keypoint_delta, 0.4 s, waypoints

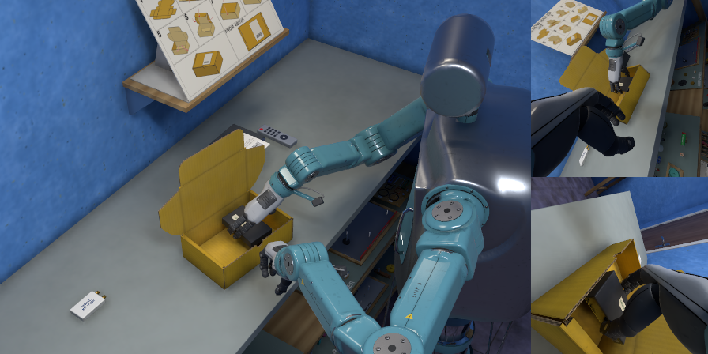R -49 1233 1248, -35 87 35, -71 0 -71, 65, tips 15 9 124, 21 91 127, 4 89 126. L 13 1146 991, -17 98 5, 34 11 -93, 34, tips 15 -22 124, 21 -72 126, 4 -71 125. Base. Camera 2138, 0 65 76, 100 1 0

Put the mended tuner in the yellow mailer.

R501534500489500489510499510t499517498i500498500m501487498 L500500500502500496499499504t499501500i500500500m500500500 B500500500
